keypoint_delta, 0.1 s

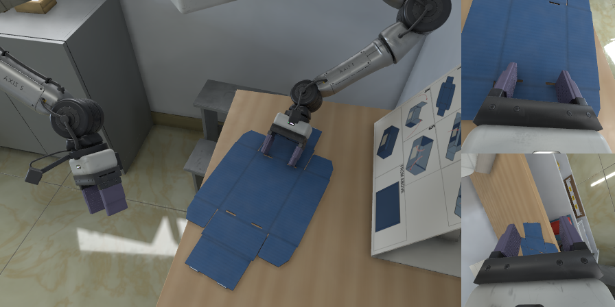R -258 563 354, 23 73 -64, -71 58 41, 70. L 104 709 591, -45 56 -70, -85 -1 53, 70. Camera 733, -3 76 65, 100 4 0

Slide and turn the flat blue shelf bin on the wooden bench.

R533505527495522513492510524 L513501520488504521486503502
